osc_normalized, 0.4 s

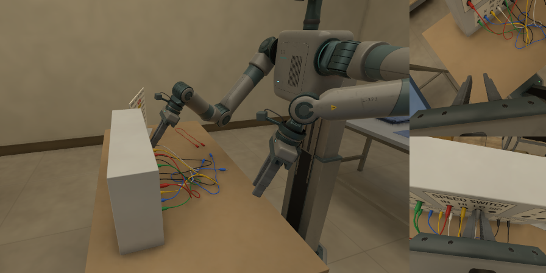R 738 -54 208, 54 0 -84, 0 -100 0, 12. L 496 413 245, 29 -18 -94, -51 -86 0, 34. Base. Camera 825 901 646, -30 -87 -40, -95 32 1

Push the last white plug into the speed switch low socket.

[0.000, 0.000, 0.000, 0.000, 0.000, 0.000, 0.57, -0.002, 0.000, 0.001, 0.000, 0.000, 0.000, 0.46, 0.000, 0.000, 0.000]
